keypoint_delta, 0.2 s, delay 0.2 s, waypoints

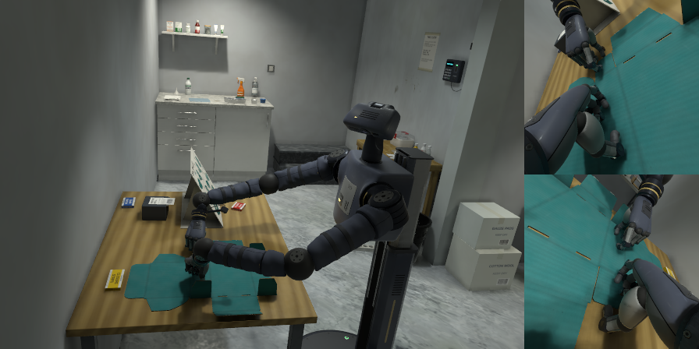R -189 861 1399, 0 99 -12, 0 -12 -99, 28, tips 16 17 107, 16 76 107, 6 43 75, -10 40 66, -21 39 60. L -158 862 1226, -1 100 2, 34 2 -94, 28, tips 16 -17 106, 16 -77 108, 6 -43 75, -10 -40 66, -21 -39 60. Base. Camera 861, 3 34 94, 100 -8 0

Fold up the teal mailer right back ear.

R500498493500499498500501506t500501500i500500501m500500500r499500500l501499500 L499508498503501496500501504t499502500i500501500m500500501r500500500l500499500 B500500500
